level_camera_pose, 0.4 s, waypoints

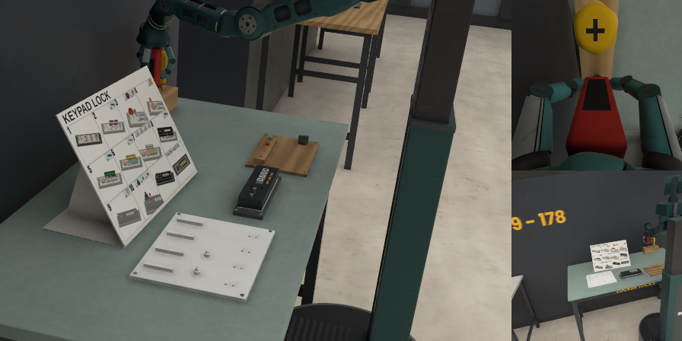R -259 601 2020, -1 100 0, 71 1 -70, 41, tips 0 -30 151, 26 15 151, -23 13 150. Base. Camera 744, 4 40 91, 100 -9 0
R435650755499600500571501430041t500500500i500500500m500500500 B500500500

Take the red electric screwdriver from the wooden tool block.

R435650755499600500571501430026t500531483i461478472m534480476
